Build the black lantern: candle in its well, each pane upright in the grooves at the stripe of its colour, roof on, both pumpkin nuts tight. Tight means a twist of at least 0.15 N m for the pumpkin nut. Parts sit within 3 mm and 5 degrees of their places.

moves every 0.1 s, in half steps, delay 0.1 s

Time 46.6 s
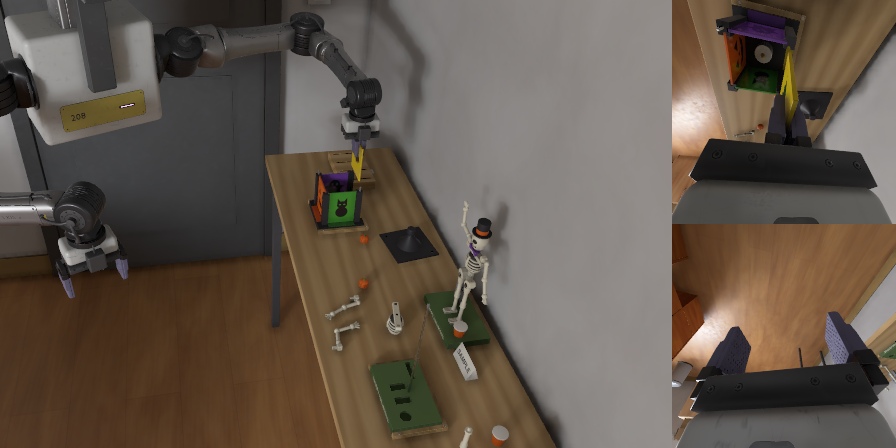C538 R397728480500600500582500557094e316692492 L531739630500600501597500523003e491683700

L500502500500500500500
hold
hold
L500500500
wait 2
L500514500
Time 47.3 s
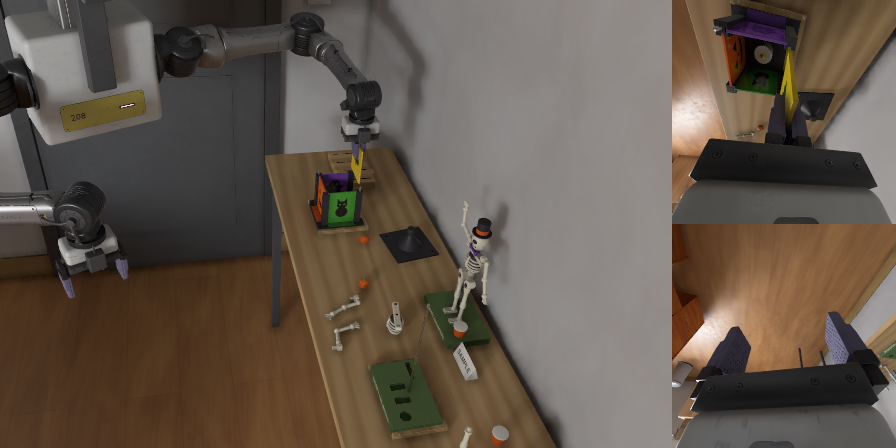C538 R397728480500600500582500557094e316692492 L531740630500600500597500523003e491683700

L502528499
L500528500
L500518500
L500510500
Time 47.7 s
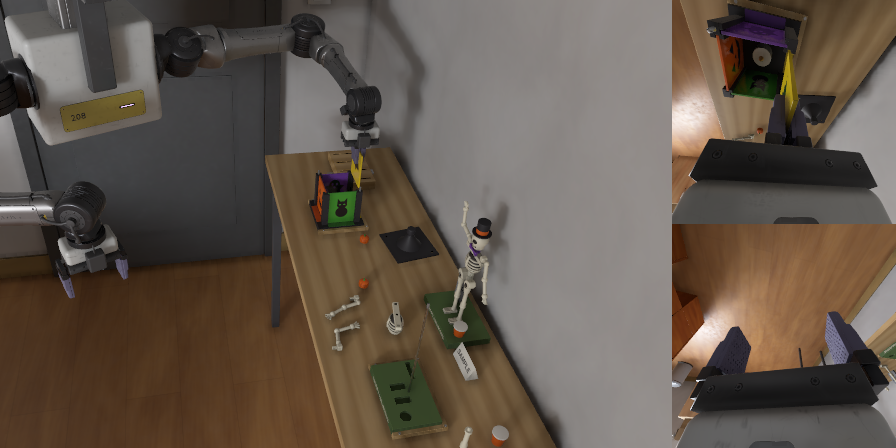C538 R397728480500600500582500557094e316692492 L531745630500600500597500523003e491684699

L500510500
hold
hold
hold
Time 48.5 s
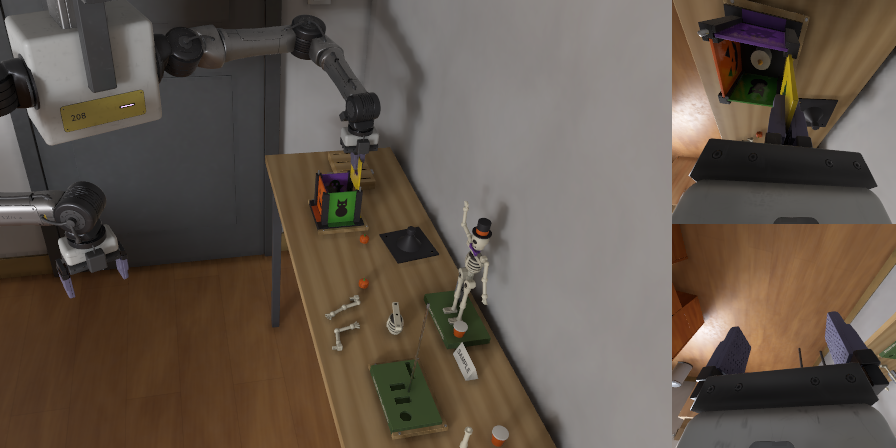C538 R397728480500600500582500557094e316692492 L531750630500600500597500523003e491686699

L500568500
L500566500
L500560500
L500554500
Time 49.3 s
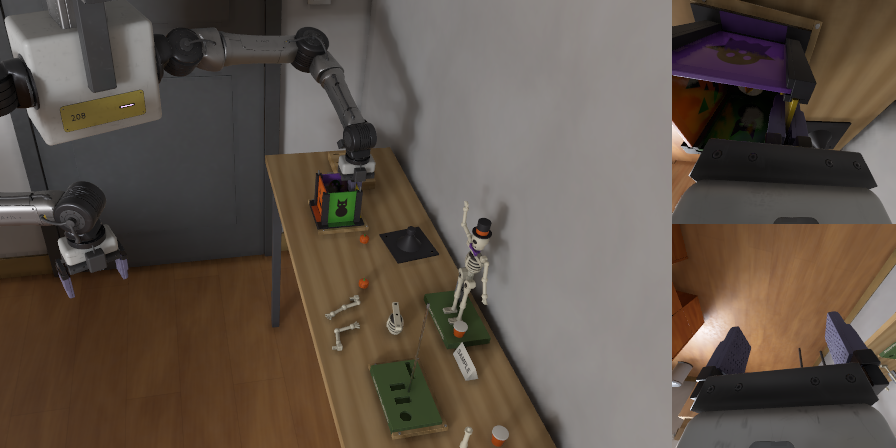C538 R397728480500600500582500557094e316692492 L531772630500600500597500523003e493693694

hold
L500502500500500500513
hold
hold
hold
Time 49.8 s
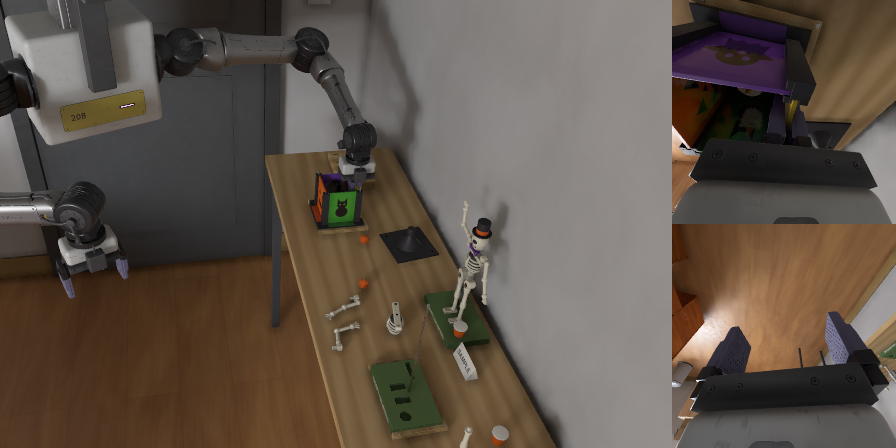C538 R397728480500600500582500557094e316692492 L531772630500600500597500523005e493693694

hold
hold
L500496500
L500484500
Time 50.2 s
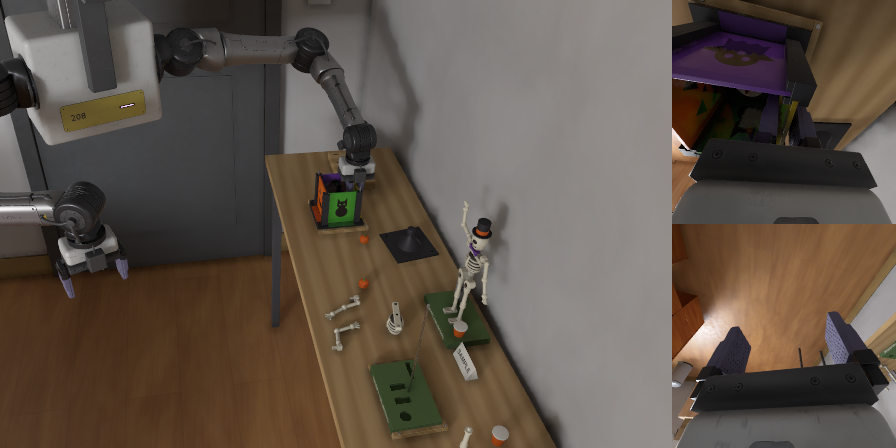C538 R397728480500600500582500557094e316692492 L531772630500600500597500523016e493693694

L500466500
L500436500
L500414500
L501414502
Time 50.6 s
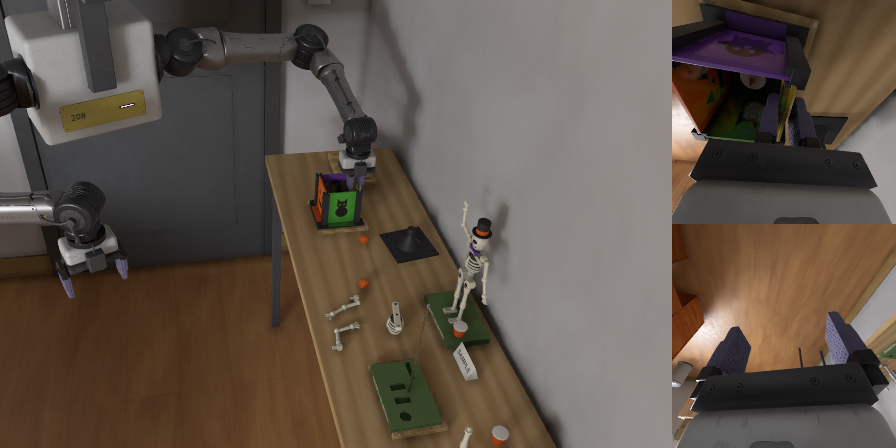C538 R397728480500600500582500557094e316692492 L531765630500600500597500523016e493690696

L500432500
L499462498
L499490498
L500512500
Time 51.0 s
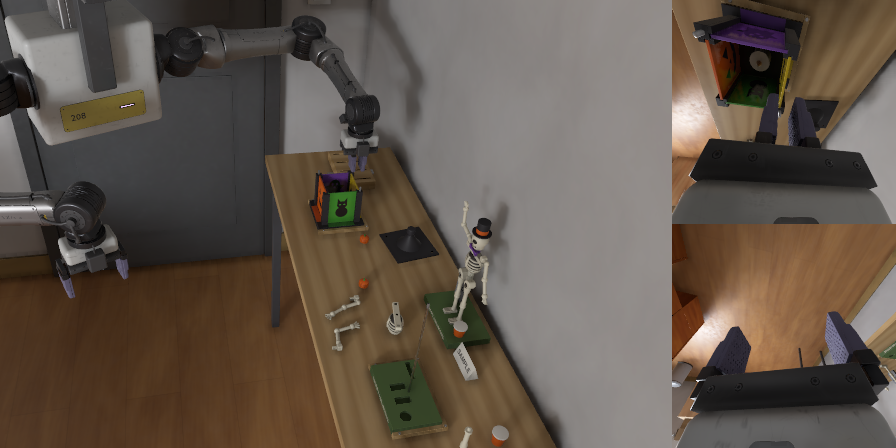C538 R397728480500600500582500557094e316692492 L531750630500600500597500523016e491686698

L500522500
L500518500
hold
hold
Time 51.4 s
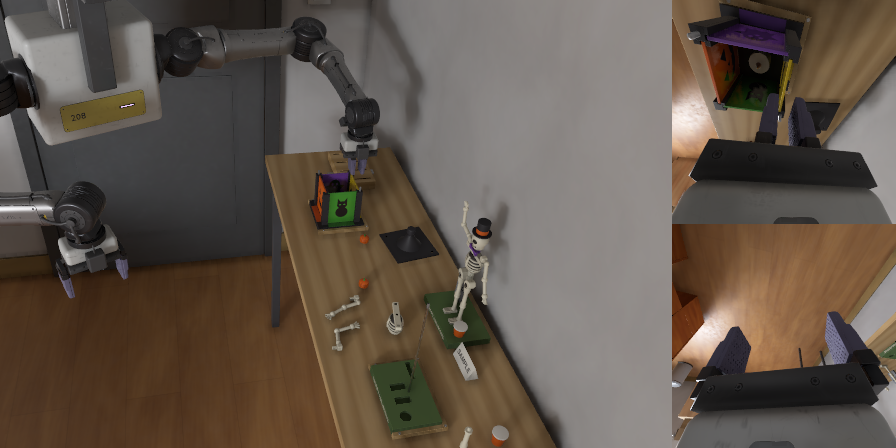C538 R397728480500600500582500557094e316692492 L531753630500600500597500523016e492687698

hold
B500501495
B501502481
B502504465
B502506456
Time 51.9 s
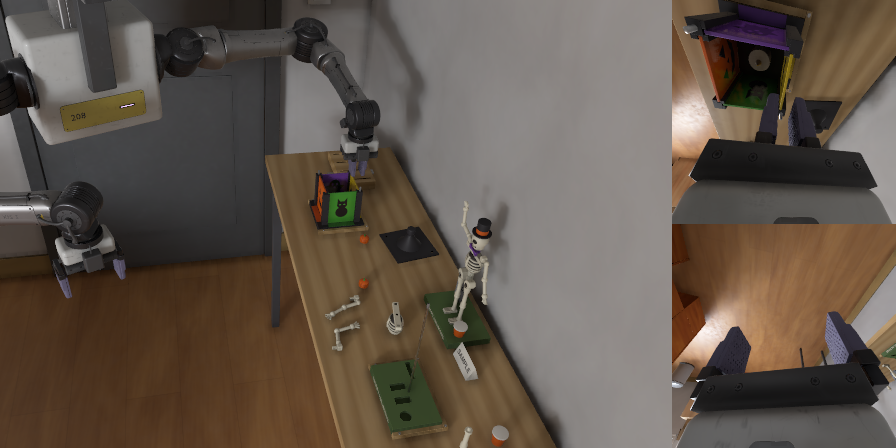C538 R394729479500600500583500555094e314692493 L532753626500600500598500521016e493687695

B502505460
B502503474
hold
hold
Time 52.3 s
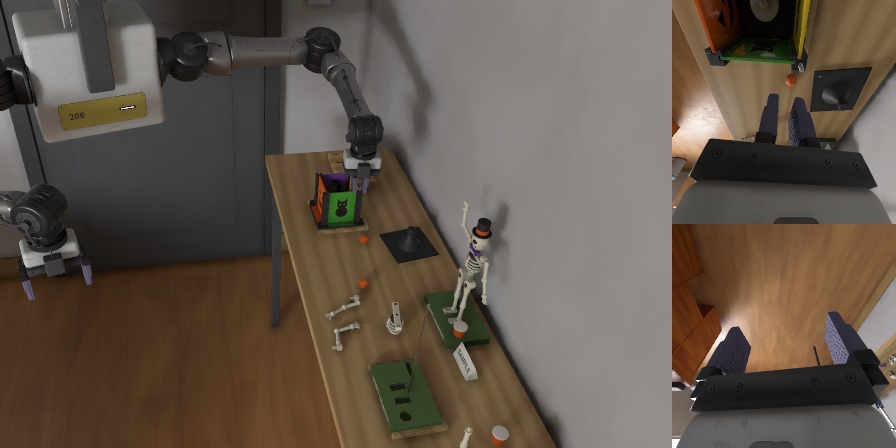C538 R379728476500600500589500546094e301692499 L533753607500600500600500510016e502687680

hold
hold
hold
hold
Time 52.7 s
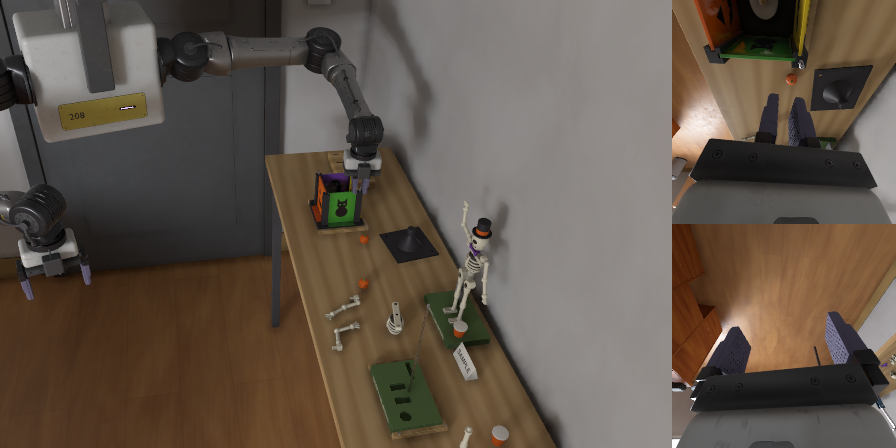C538 R379728476500600500589500546094e302692499 L533753607500600500600500510016e502687680

hold
L518506496500498500528
L541512490500496500500
L574520482500490500500
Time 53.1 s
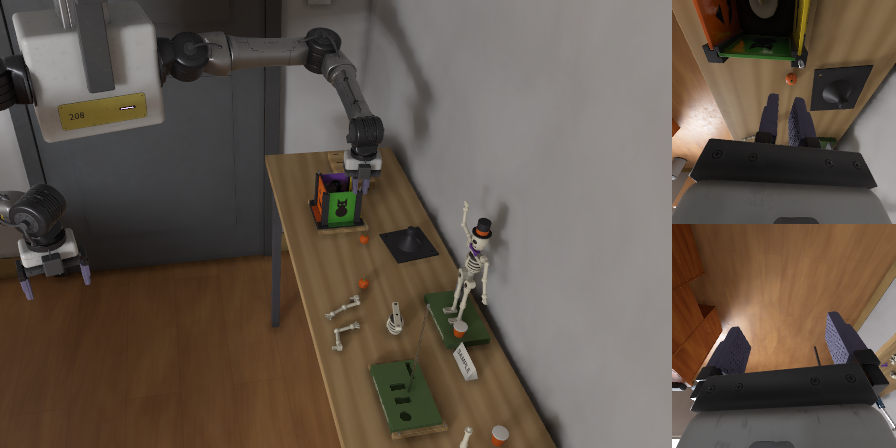C538 R379728476500600500589500546094e302692499 L534754607500600500599500510016e502687679

L600528477500482500500
L613534473500476500500
L613536473499474498500
L599544475499478498500
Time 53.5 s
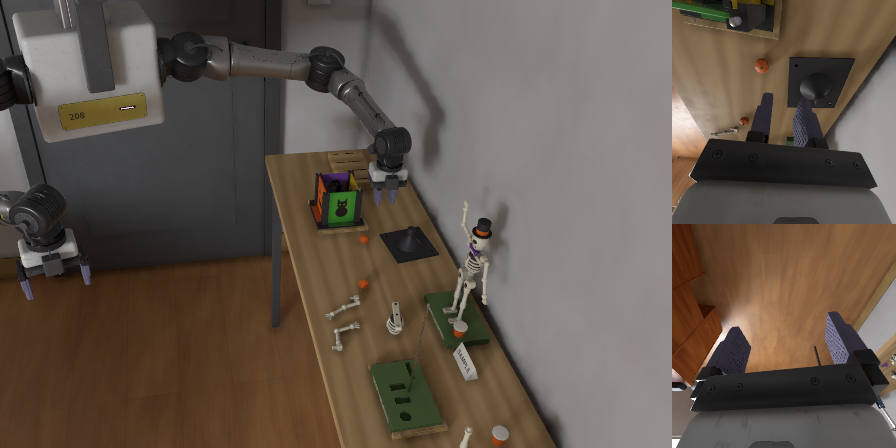C538 R379728476500600500589500546094e302692499 L553759602499600500598501522032e505697666

L582550481499482498500
L554548486501488497500
L525542494
L508528499
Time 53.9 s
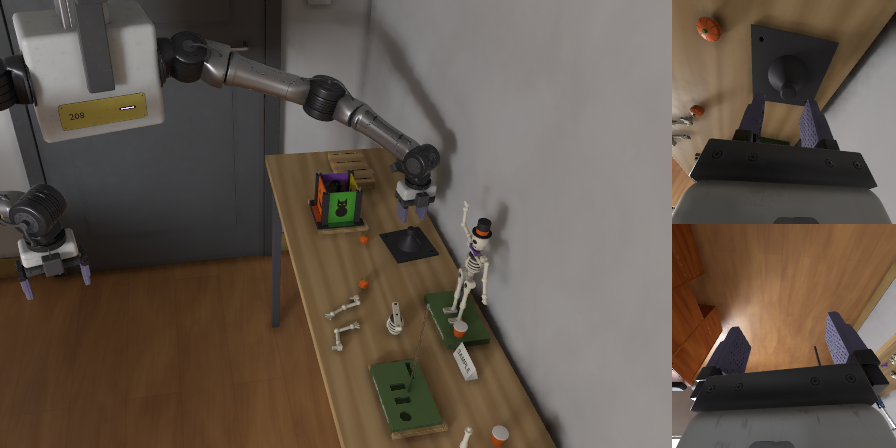C538 R379728476500600500589500546094e302692499 L570769598499600500594501535044e506707644

hold
L504502499
R502500499
hold
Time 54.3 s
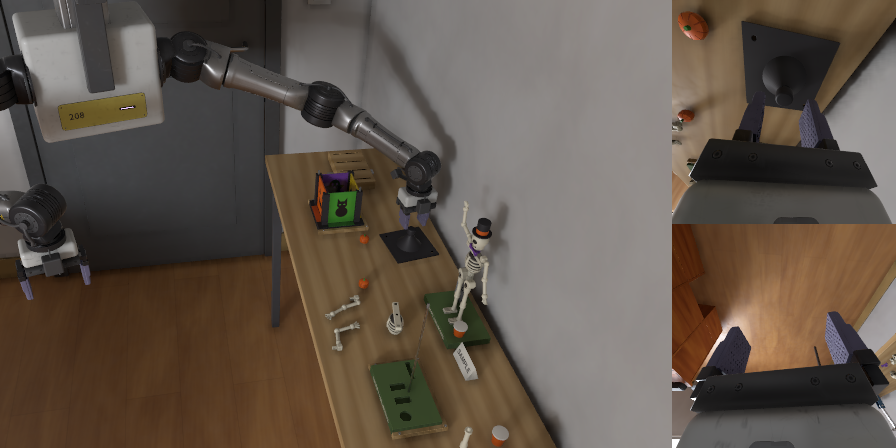C538 R379728476500600500589500546094e302692499 L572773598500600500594500535044e505709641

hold
hold
hold
L500518500
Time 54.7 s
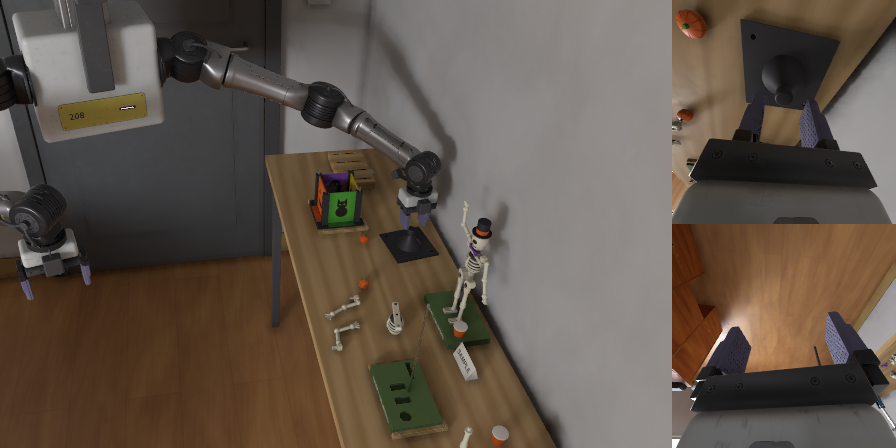C538 R380728476500600500589500546094e302692499 L572773598500600500594500535044e505709641

L501534502
L498540501
L499534498500500500468
L500522500
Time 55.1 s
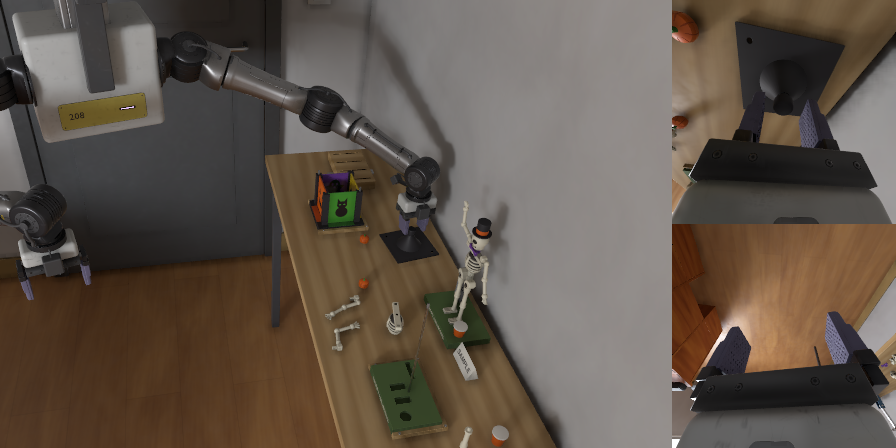C538 R379728476500600500589500546094e302692499 L572779598500600500594500535044e504711638

L500510500
hold
hold
hold
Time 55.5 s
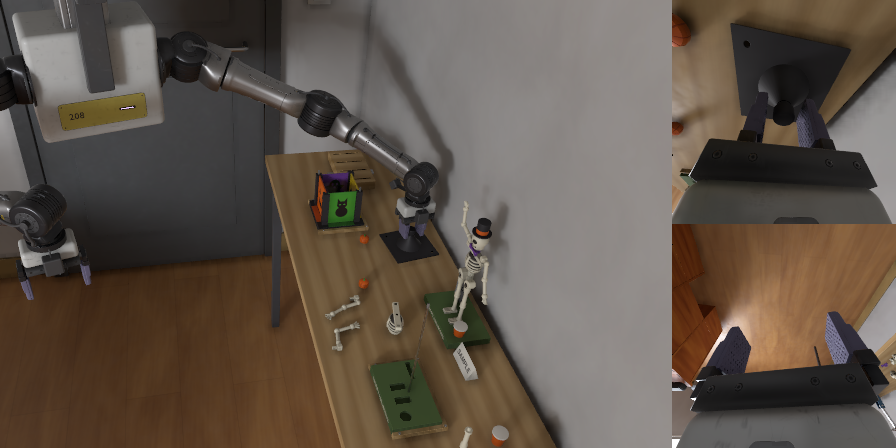C538 R380728476500600500589500546094e302692499 L572782598500600500594500535034e503713636

hold
hold
L500480500
L500454500
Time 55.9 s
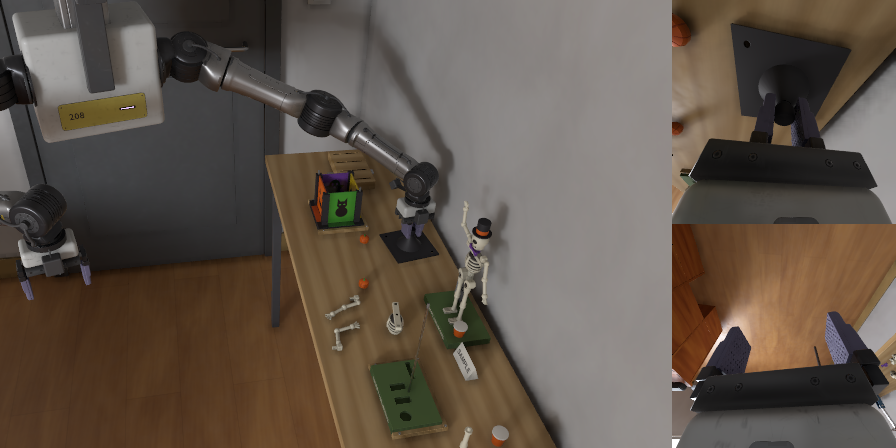C538 R380728476500600500589500546094e302692499 L572782598500600500594500535023e503713636

L499416504
L490388508500502500500e517444568
L474376517500506500500e514436586
L456380525498508501500e508438594
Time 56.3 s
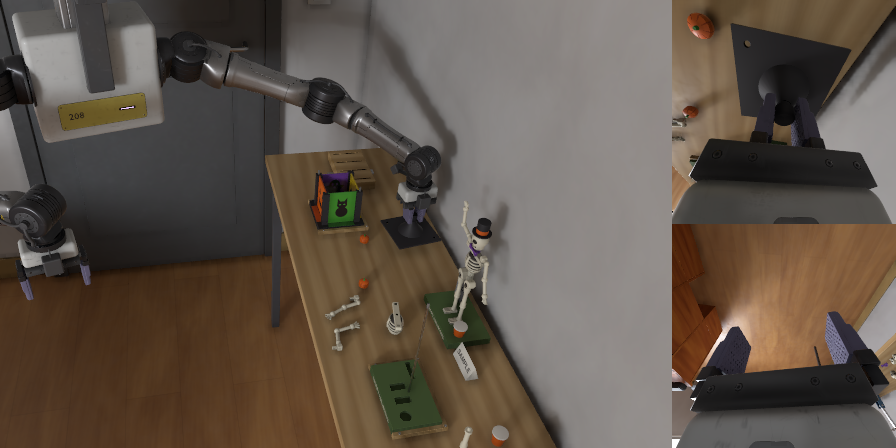C538 R379728476500600500589500546094e302692499 L571766598500600500594499534023e506705646

L433398539499508503500
L413416550499508503500
L399442557501508502500
L390464562501508502500
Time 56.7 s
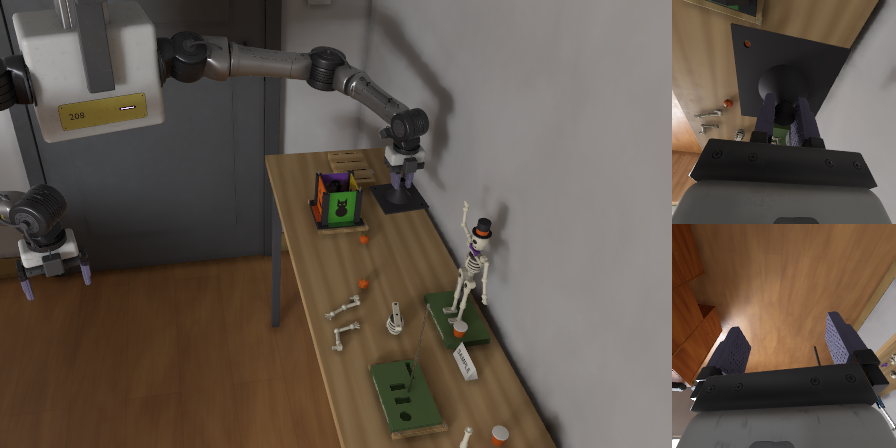C538 R380728476500600500589500546094e302692499 L557744606501600500596499529023e505692669

L385478566501508502500
L385486566499508503500
L396494560
L410500551499504503500e456446559
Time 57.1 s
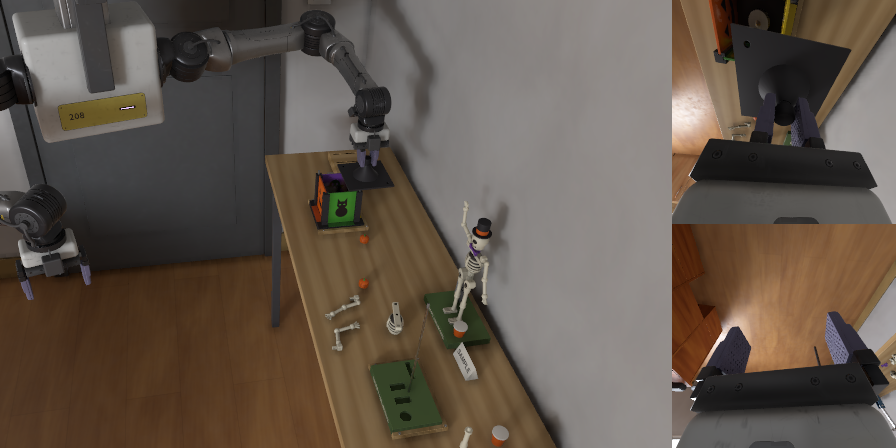C538 R379728476500600500589500546094e302692499 L534738620501600500597499523023e497675691

L439512533501502502500e473474534
L470522516
L491524505
L498518501
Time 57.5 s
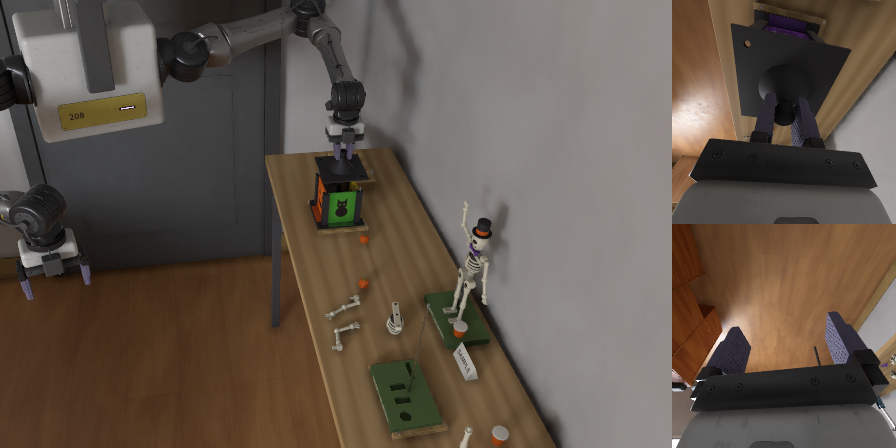C538 R379728476500600500589500546094e302692499 L520740627500600500598500522023e491668699

L500510500
hold
hold
hold
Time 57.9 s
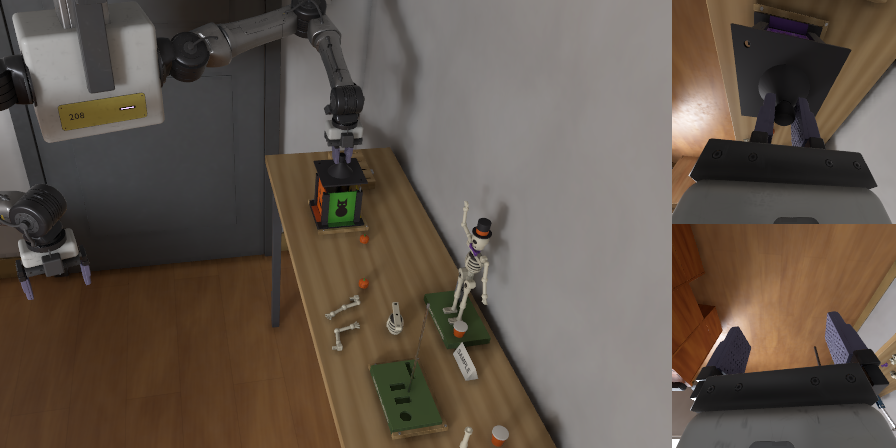C538 R380728476500600500589500546094e302692499 L520743627500600500598500522023e491669698

hold
L499512498
L499524498
L499522498
L500514500
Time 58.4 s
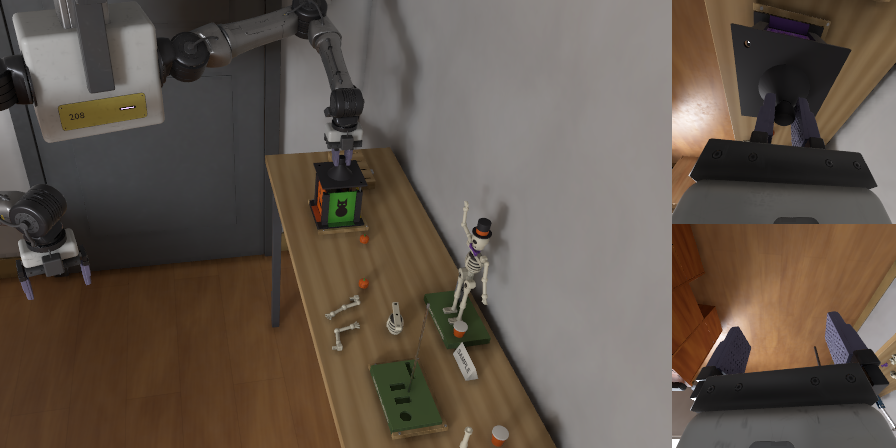C538 R380728476500600500589500546094e302692499 L520746627500600500598500522023e492669698

L500510500
L500510500
hold
hold
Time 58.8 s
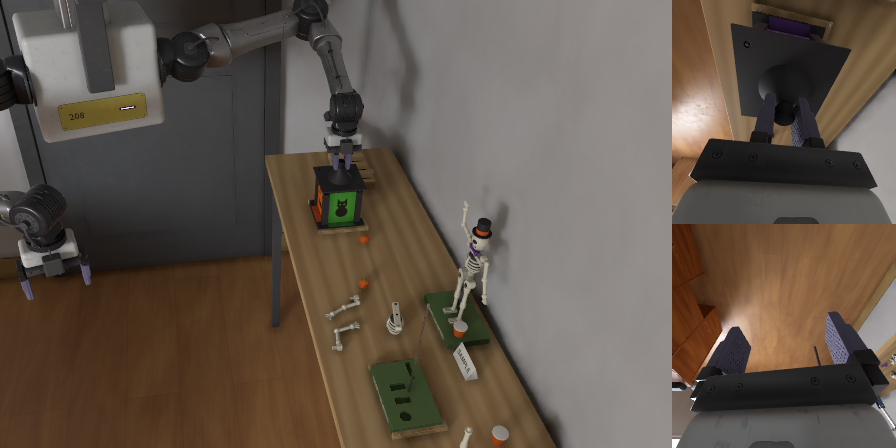C538 R380728476500600500589500546094e302692499 L520749627500600500598500522023e492670697

hold
L500510500
L500518500
hold
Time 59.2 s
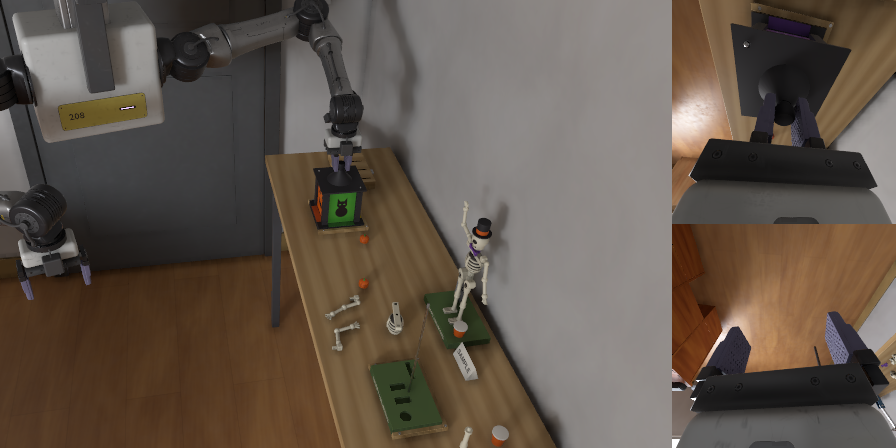C538 R380728476500600500589500546094e302692499 L520750627500600500598500522023e493670697

hold
L500500500
hold
L500500500500500500511
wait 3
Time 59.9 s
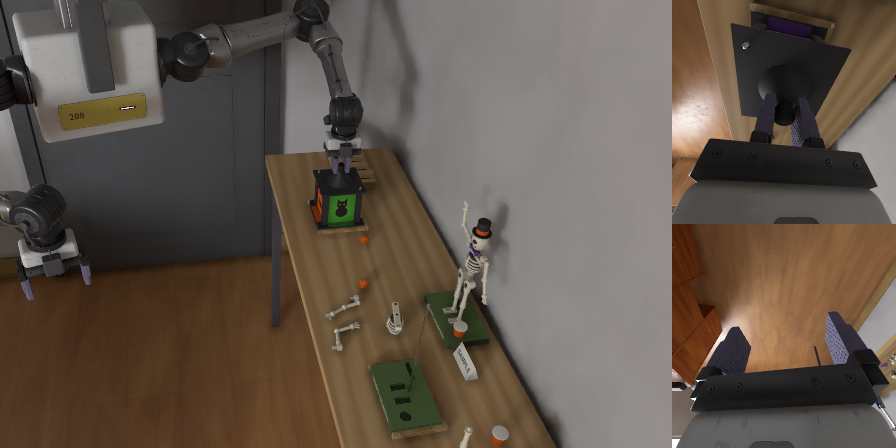C538 R380728476500600500589500546094e302692499 L520751627500600500598500522023e493671696

hold
hold
L500498500
L500484500
L501468497500500500510
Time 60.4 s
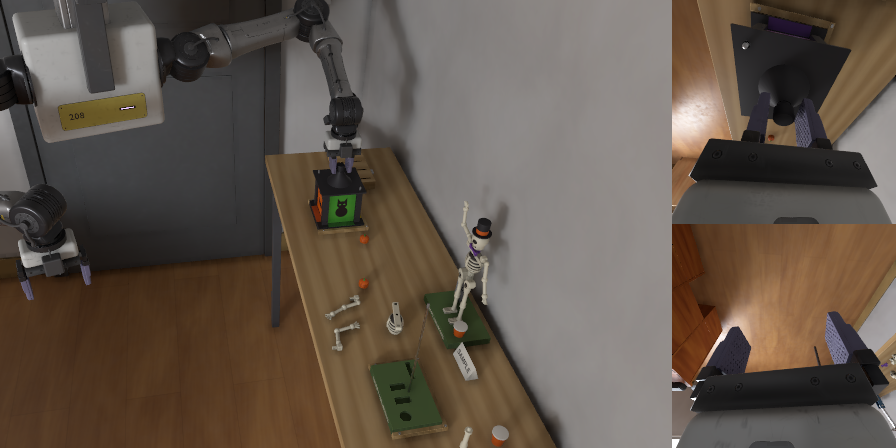C538 R380728476500600500589500546094e302692499 L520751627500600500598500522034e493671696

L506460494
L513466483498494501500
L528486459500474500500
L544510435500450500500
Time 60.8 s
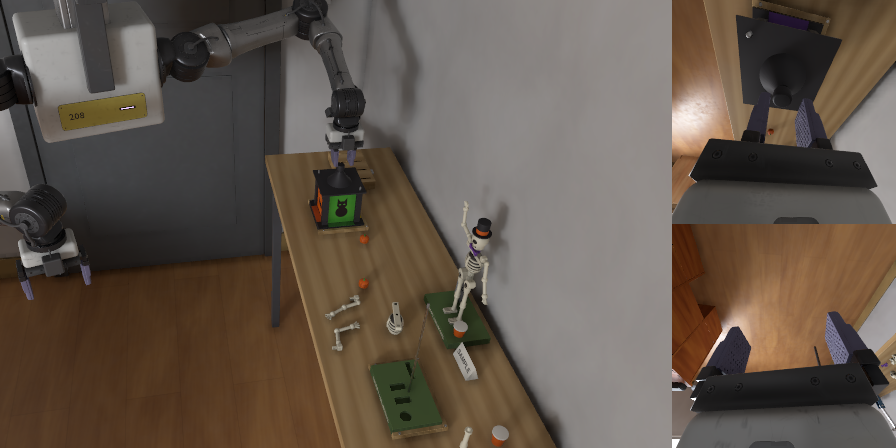C538 R380728476500600500589500546094e302692499 L521744626500600500597500524034e492670697

L554528421500428500500
L556538420500412500500
L549554431500404500500
L542572442499402498500
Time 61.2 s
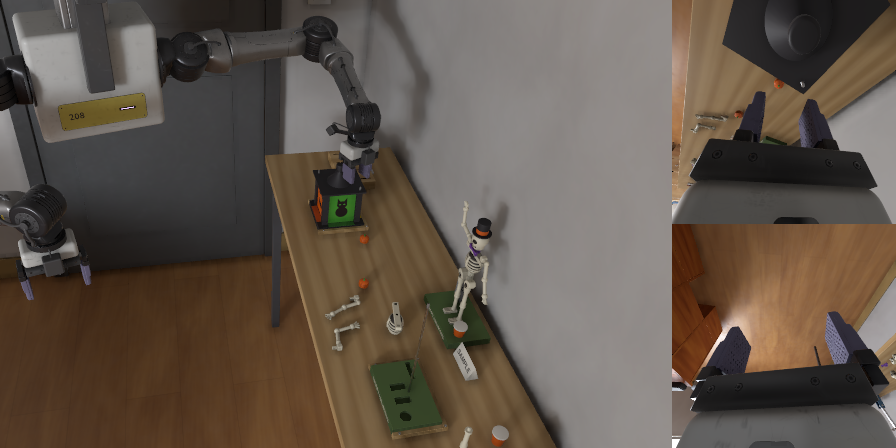C538 R380728476500600500589500546094e302692499 L532748610499600500575501567044e501683684

L532588456502402499500
L521596470502406499500
L513598481499424498500e506540460
L506592492499446498500e501536470
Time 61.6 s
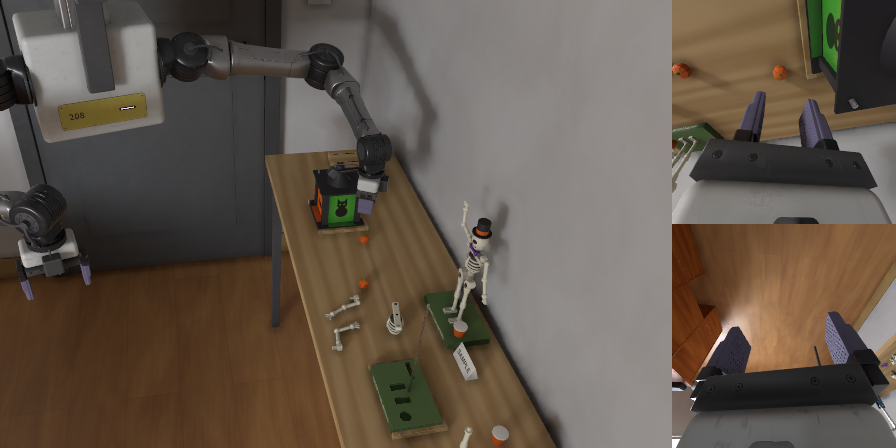C538 R380728476500600500589500546094e302692499 L539766600499600500513500599044e504696670

L504568499499470498500e499530479
L501546502500488500500e500516487
L502520499e500508494
hold
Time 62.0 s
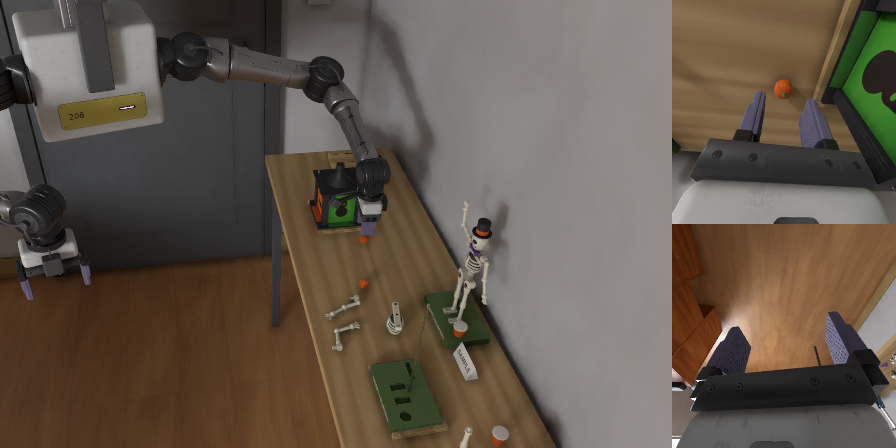C538 R379728476500600500589500546094e302692499 L540781599500600500486500599044e505702665

hold
hold
hold
L500520500
L500540500
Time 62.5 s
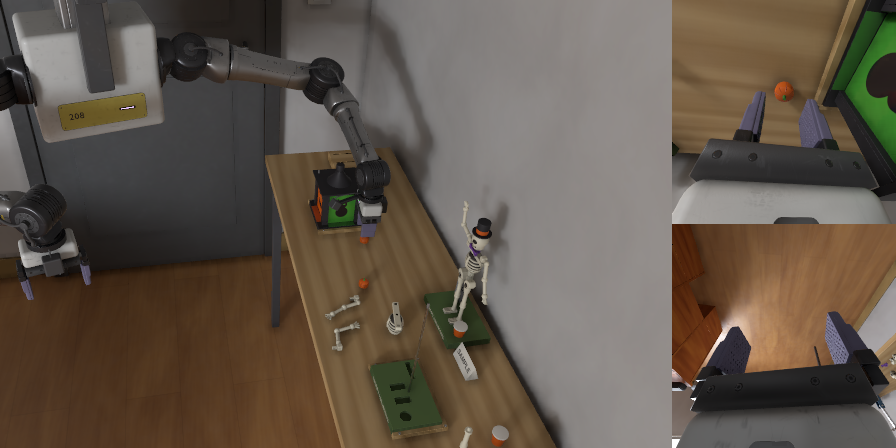C538 R380728476500600500589500546094e302692499 L540781599500600500486500599044e504703665

L498548501
L498540501500500500469
L500524500
L502510499
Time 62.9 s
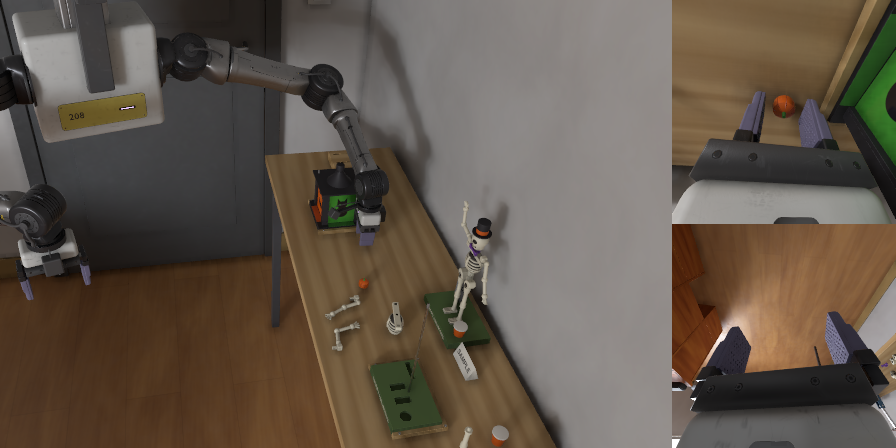C538 R379728476500600500589500546094e302692499 L540790599499600500486500599044e504707663

hold
hold
hold
hold
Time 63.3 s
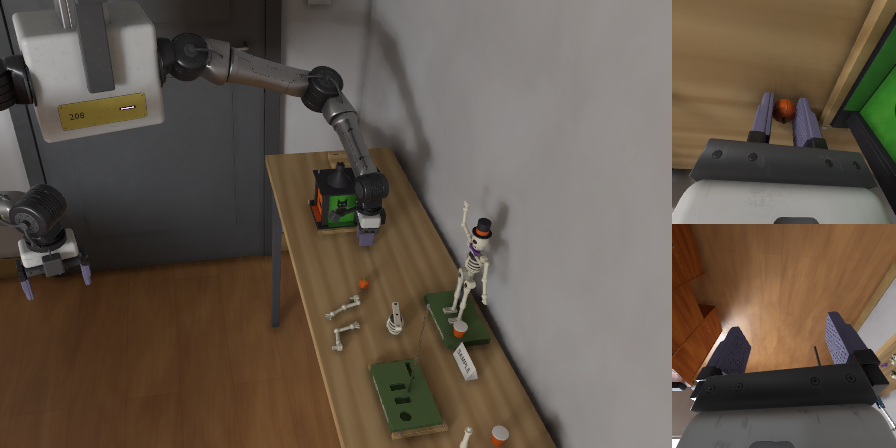C538 R380728476500600500589500546094e302692499 L540791599500600500486500599026e504708662

hold
L500484500
L498462501500498500500
L499430504500480500500
L500406506500458500500
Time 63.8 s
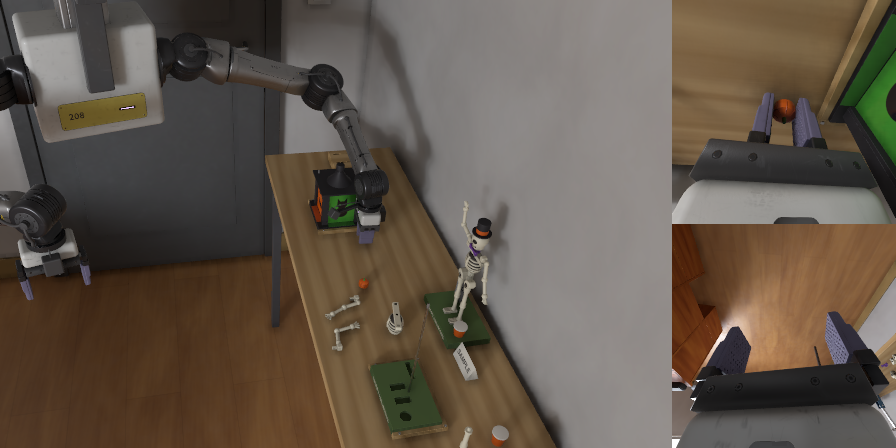C538 R379728476500600500589500546094e302692499 L540788599500600500486500599026e504706663

L498398513500432500500
L496402518500414500500
L491406530501406502500
L489410542501406502500
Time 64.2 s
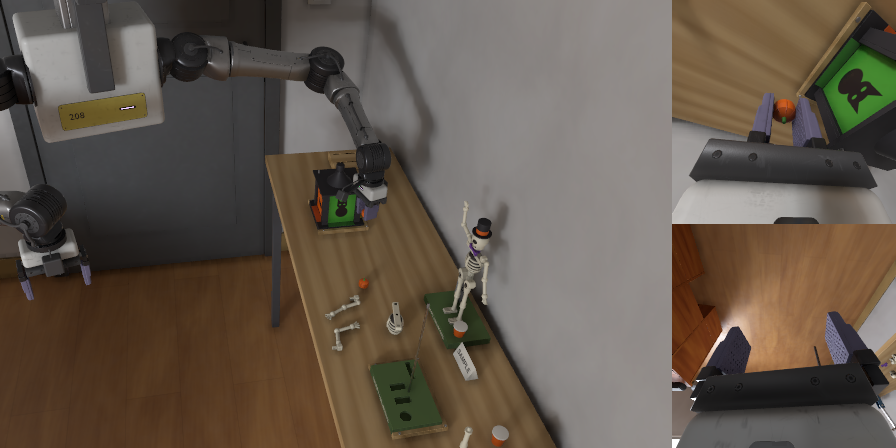C538 R380728476500600500589500546094e302692499 L539767602501600499443501582026e504696671

L486420553500410500500
L484434558500418500500
L486458553501440502500
L489484544501466502500
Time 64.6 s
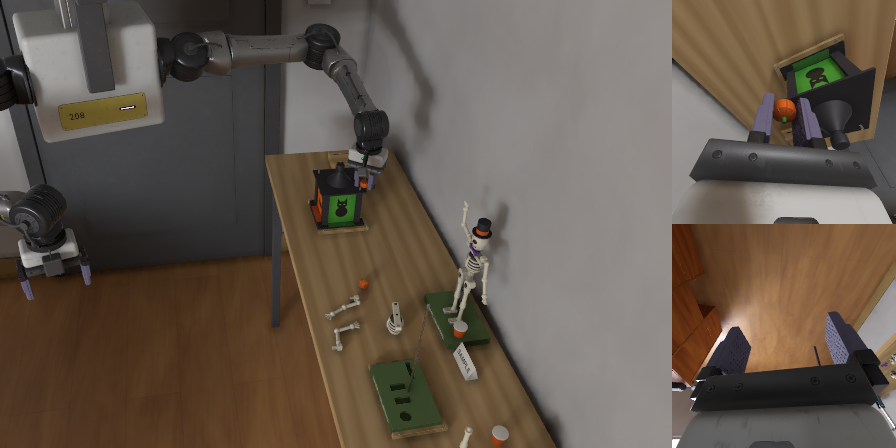C538 R380728476500600500589500546094e302692499 L536750612501600500405501531026e501683683

L494510525500486500500
L497526509500496500500
L498526501
L499520498
